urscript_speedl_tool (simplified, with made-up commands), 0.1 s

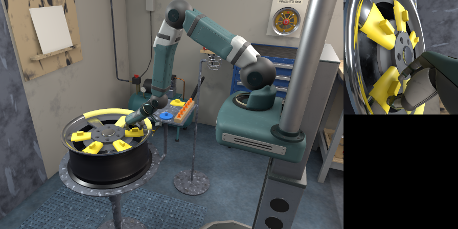R -165 639 1067, -6 86 51, -99 2 -14, 24, tips 15 19 125, 15 74 125, 7 43 73. Base. Camera 698, 1 46 89, 100 -2 0

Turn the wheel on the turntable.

speedl(in_tool([-0.003, 0.013, -0.114, -0.04, 0.22, 0.22]), a=5)
rq_move(192)
set_thumb([0.000, 0.000, 0.000])
set_index([0.000, 0.000, 0.000])
set_middle([0.000, 0.000, 0.000])
set_base([0.000, 0.000, 0.00])
